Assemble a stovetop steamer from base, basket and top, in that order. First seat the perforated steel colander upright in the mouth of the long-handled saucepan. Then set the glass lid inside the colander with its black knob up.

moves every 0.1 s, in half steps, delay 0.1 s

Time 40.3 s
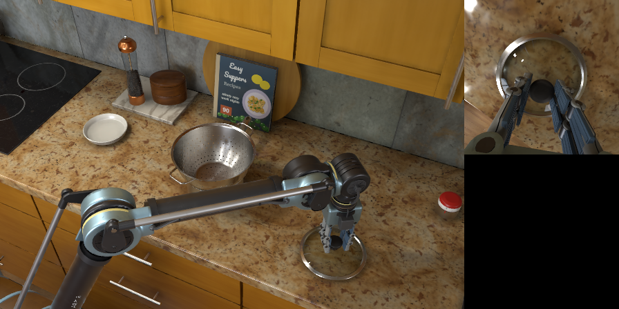C544 R563780454500600500599500513038

hold
R490486506
R474464518
R457436530
R444416539
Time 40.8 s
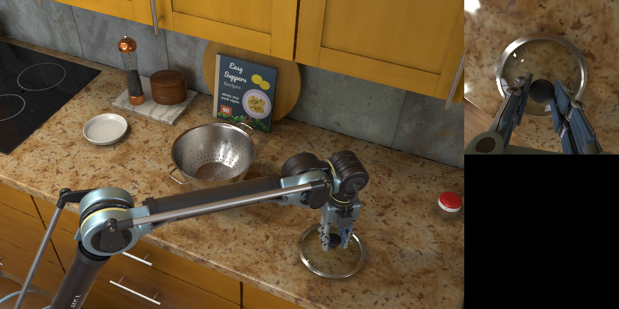C544 R560776456500600500599500513038

R439408541
R436408543
R436410543
R436410545
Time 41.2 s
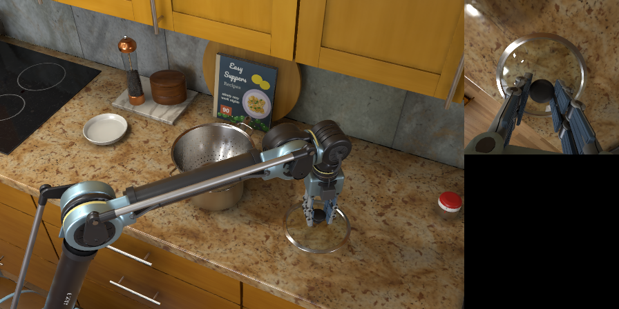C544 R548758464500600500599500513038

R435412547
R431416547
R424428552
R416440556
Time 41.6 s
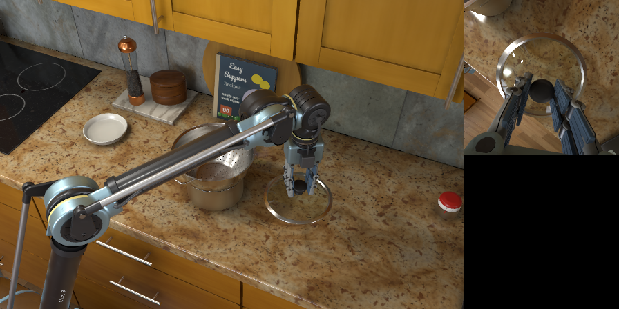C544 R534741474500600500599500513038

R413458561
R405472565
R405486567
R403492567
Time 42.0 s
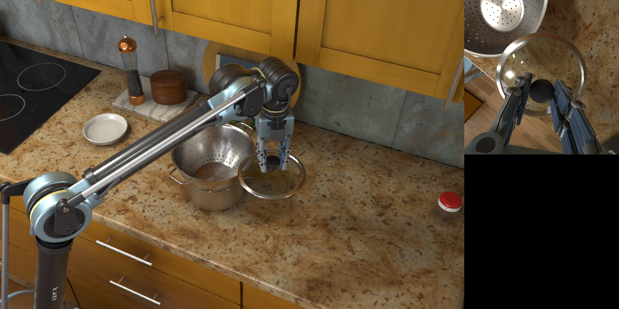C544 R516733487501600500599499513038

R403496567
R401498566
R406498563
R413498561
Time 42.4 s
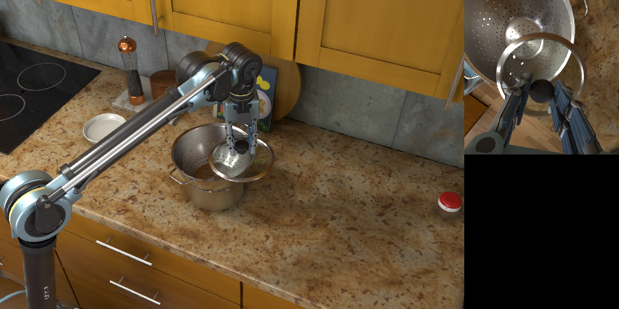C544 R496733500501600500599499513038

R425498554
R438498543
R460498526
R482498512
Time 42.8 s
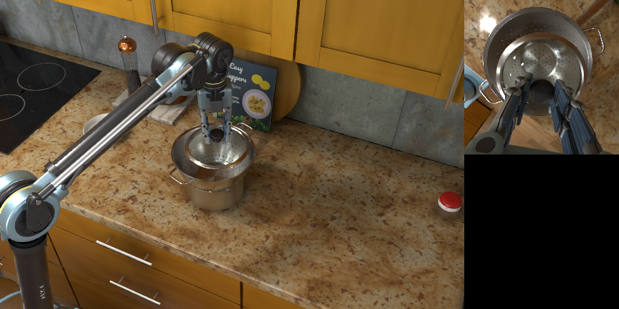C544 R482733510500600500599500513038

hold
hold
R498496501
R498512501
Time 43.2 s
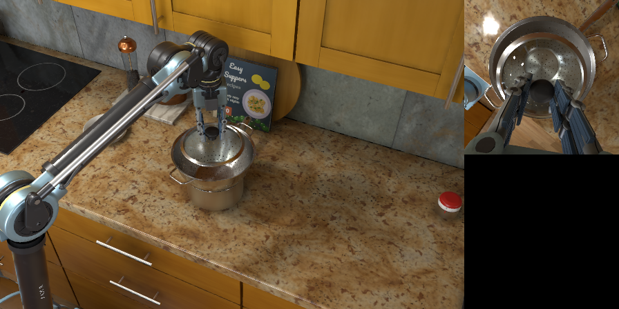C544 R481733511500600500599500513038

R497538503
R499560502
R499570502
R499568502
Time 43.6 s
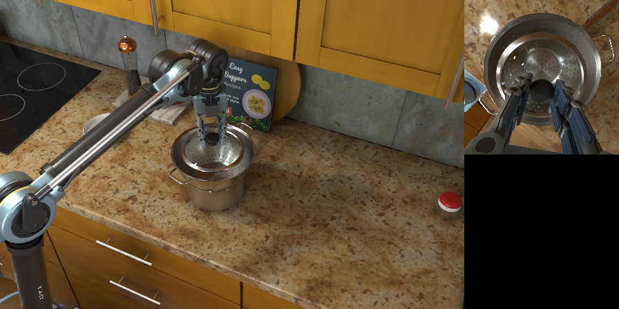C544 R482742511500600500599500513038

R497556503
R498542501
R498528501
R498514501
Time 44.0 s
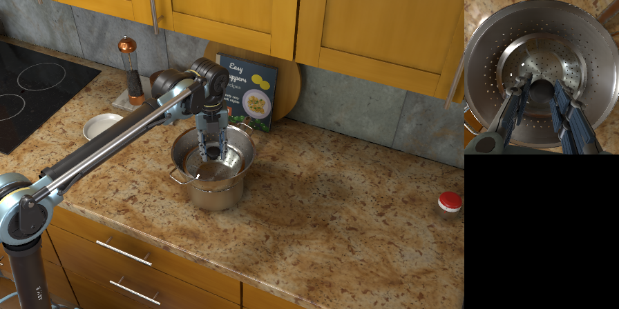C544 R482754511500600500599500513038

R498504501
hold
hold
hold
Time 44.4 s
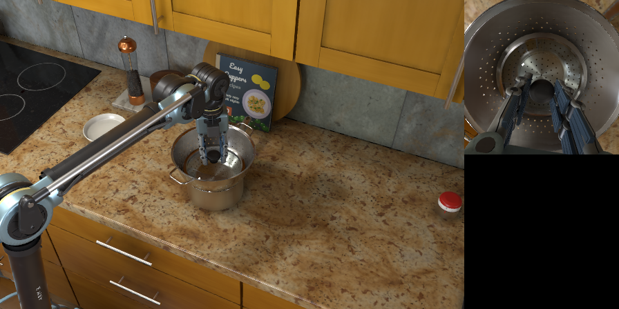C544 R482756512500600500599500513038

R498498501
R498500501
hold
hold
R498496501
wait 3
R498498499500500500536
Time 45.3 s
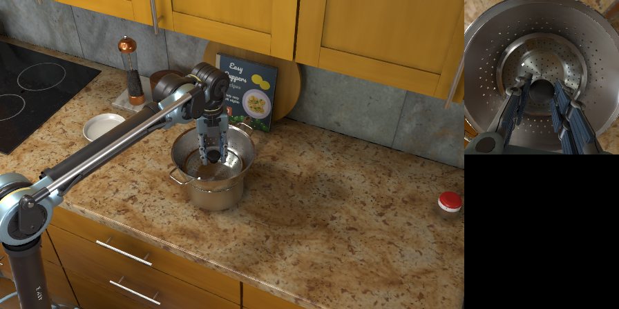C544 R482756512500600500599500513038

hold
R498498501
hold
hold
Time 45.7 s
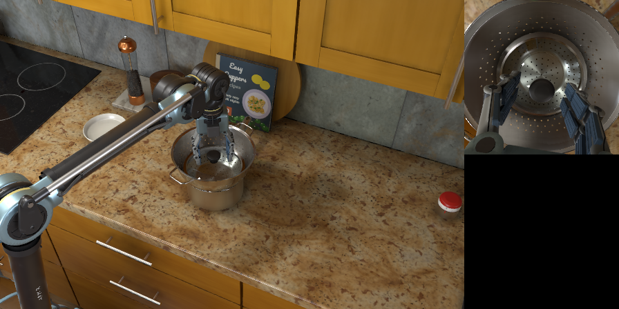C544 R482756512500600500599500513075

hold
R498490501
R498468501
R498444501
R497422497
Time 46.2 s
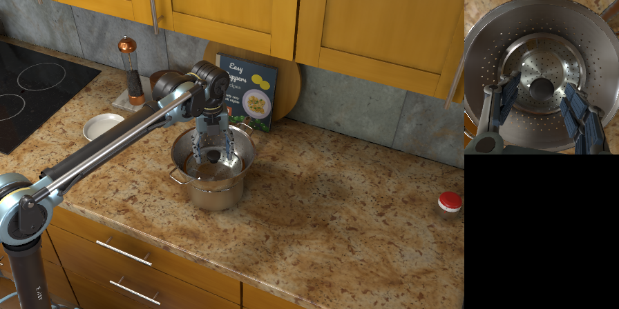C544 R482752511500600500599500513075

R491410487
R483412472
R474424458
R469440448
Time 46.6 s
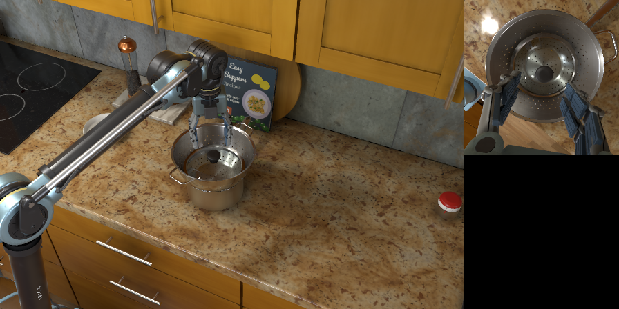C544 R480734507500600500599500513075

R471456448
R475468456
R482478468
R488488484
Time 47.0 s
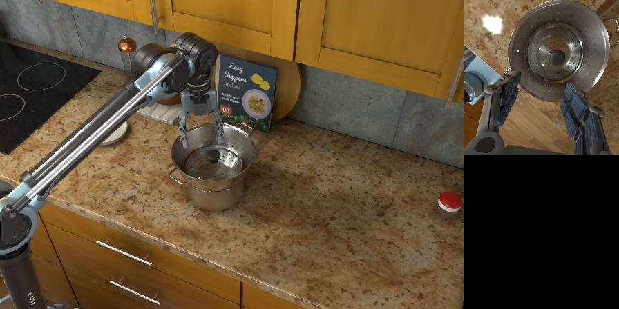C544 R474726497500600500599500513075

hold
hold
hold
hold
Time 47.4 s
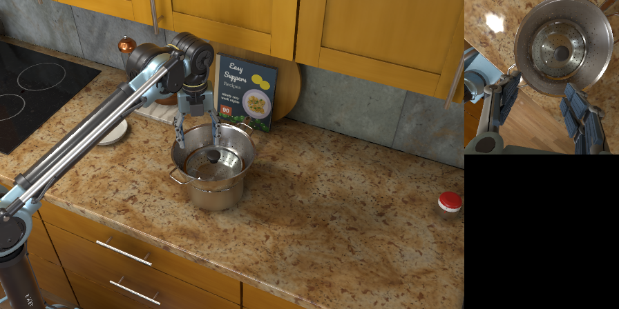C544 R474725496500600500599500513075

R498500501
hold
hold
hold
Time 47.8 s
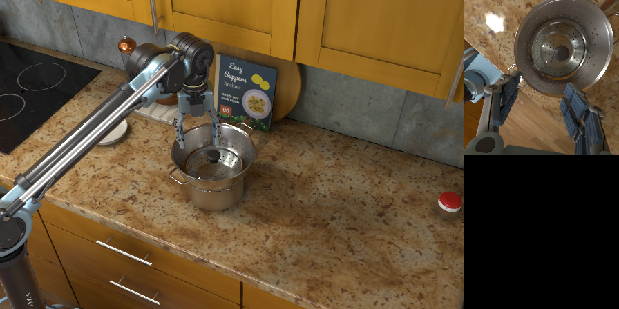C544 R474725496500600500599500513075

hold
hold
hold
hold
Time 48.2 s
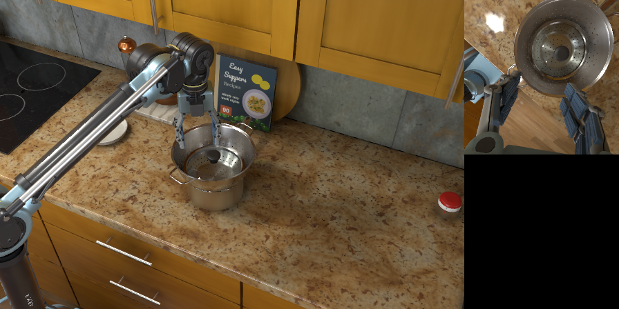C544 R474725496500600500599500513075

done
